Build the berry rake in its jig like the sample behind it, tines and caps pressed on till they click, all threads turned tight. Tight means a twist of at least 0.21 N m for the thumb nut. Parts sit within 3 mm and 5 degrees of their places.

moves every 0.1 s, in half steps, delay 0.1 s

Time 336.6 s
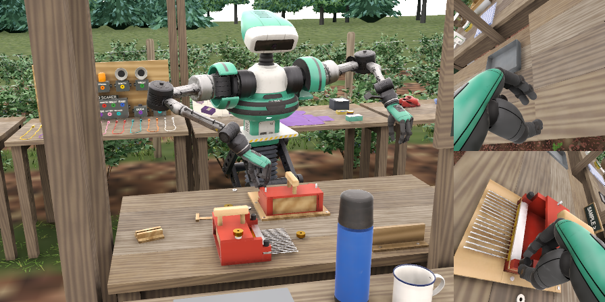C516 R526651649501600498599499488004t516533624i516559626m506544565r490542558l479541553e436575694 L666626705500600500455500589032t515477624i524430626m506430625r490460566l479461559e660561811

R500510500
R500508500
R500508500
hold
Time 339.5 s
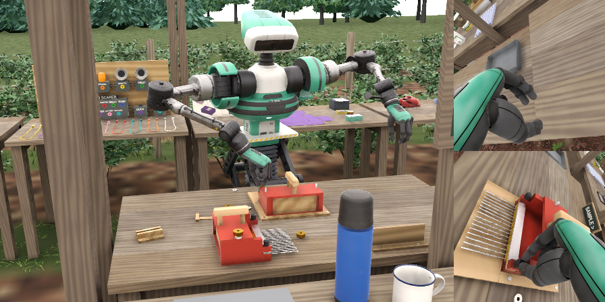C516 R526649649501600498599499488000t515538624i516554626m506544574r490540566l478539559e436575694 L666626705500600500455500589032t515477624i524430626m506430625r490460566l479461559e660561811

Rt500504500
Rt500504498i501494498
Rt502521491i504477490m500500498r500500498l501501499
Rt504528486i506470484m500500497r500500497l501501497
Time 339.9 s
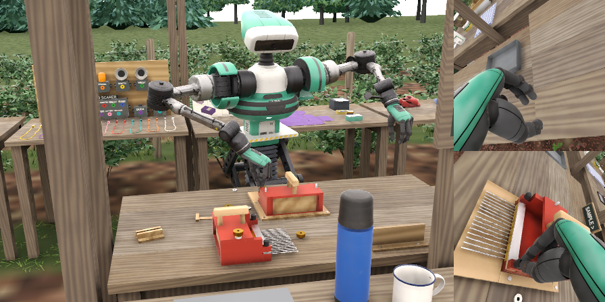C516 R526649649501600498599499488000t515540624i517550625m506544574r490540566l479539559e436575694 L666626705500600500455500589032t515477624i524430626m506430625r490460566l479461559e660561811

Rt503520492i504480491m500500497
Rt502510496i502490496m500500497r500500497l501500497
R500502500t502502499i501498499m500500497r500500497l500500498
Rt501502499i501498499m500500497l500500498
R500508500i500498499m500500497r500500497l500501498
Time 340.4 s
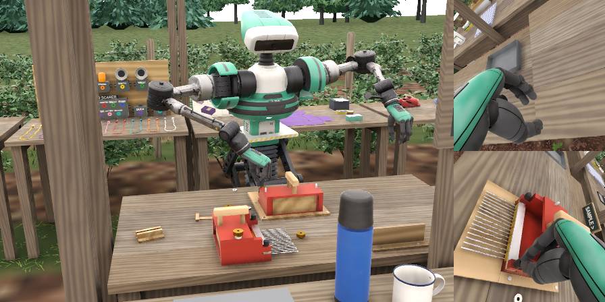C516 R526649649501600498599499488000t514540624i518550625m506544569r490540561l479540555e436575694 L666626705500600500455500589032t515477624i524430626m506430625r490460566l479461559e660561811

R500514500r500501498l500501499
R500518500m500500499r500501499
R498522500t501506498i501494498m500500501r500501501l500500501
R496526501t501507498m500500502r500500502l500499502
